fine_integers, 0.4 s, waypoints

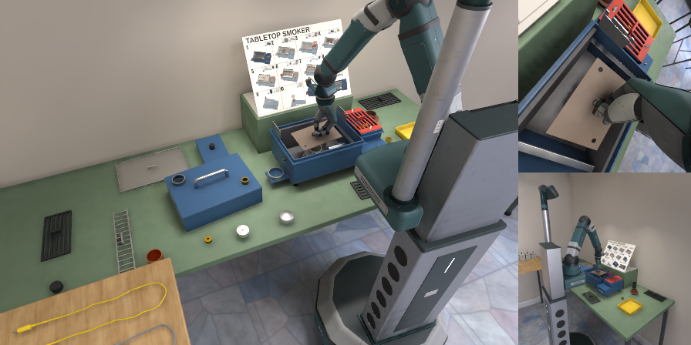R 409 199 163, -6 55 -83, -11 -83 -55, 0, tips 38 60 114, 21 50 123, 5 41 112. Base. Camera -532 672 960, 70 -18 -69, -28 -96 -3
40931,19942,16327,-25525,1225,1177,0,3799,6010,11407,2056,5006,12252,486,4113,11192,0,0,0

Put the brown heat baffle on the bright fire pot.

40941,19975,13296,-25490,1219,1119,0,2452,6239,11433,2130,4879,12205,486,4112,11189,0,0,-3
